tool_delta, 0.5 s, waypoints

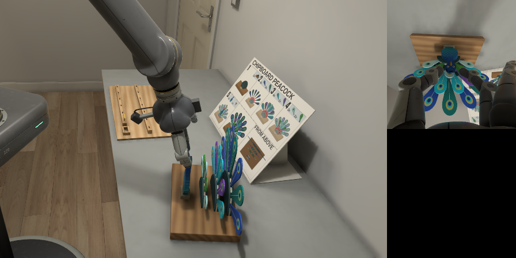R 37 516 710, 31 95 9, -5 -8 100, 35, tips 0 -31 176, 30 122 160, 0 28 178, -30 124 158. Base. Camera 694, 6 53 85, 99 -11 0

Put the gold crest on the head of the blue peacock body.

R511525435502502517501t500499500i500504496m500501500r500501499 B500500500
